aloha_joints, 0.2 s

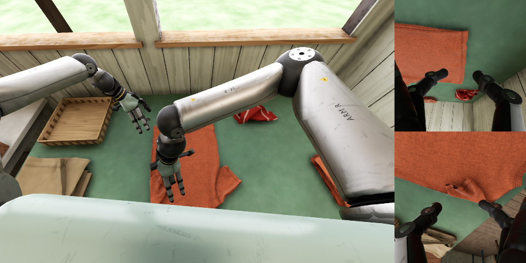R joints 90 -4 -105 112 -63 -10 -12, 299 146 138, -4 24 -97, -82 -57 -11, 60, tips 0 -40 145, 23 101 130, 0 38 146, -23 103 129. L joints 78 56 -91 82 -61 19 -53, 579 288 131, 7 -48 -87, 99 16 -1, 40, tips 0 30 145, 23 -101 131, 0 -28 147, -23 -102 130. Torso joints 806. Base. Head 5 57. Camera 125 8 719, 54 4 -84, 8 -100 0
[1.357, 0.983, -1.590, 1.433, -1.070, 0.331, -0.931, 0.32, 0.000, 0.030, 0.145, 0.023, -0.101, 0.131, 0.000, -0.028, 0.147, -0.023, -0.102, 0.130, 1.565, -0.069, -1.832, 1.959, -1.091, -0.172, -0.208, 0.48, 0.000, -0.040, 0.145, 0.023, 0.101, 0.130, 0.000, 0.038, 0.146, -0.023, 0.103, 0.129, 0.806, 0.000, 0.000, 0.000, 0.079, 1.000]

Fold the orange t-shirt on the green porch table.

[1.346, 0.986, -1.567, 1.437, -1.084, 0.324, -0.934, 0.31, 0.000, 0.029, 0.145, 0.023, -0.104, 0.128, 0.000, -0.028, 0.147, -0.023, -0.103, 0.129, 1.566, -0.070, -1.828, 1.962, -1.098, -0.173, -0.204, 0.48, 0.000, -0.040, 0.145, 0.023, 0.103, 0.129, 0.000, 0.038, 0.146, -0.023, 0.103, 0.129, 0.782, 0.000, 0.000, 0.000, 0.078, 0.998]
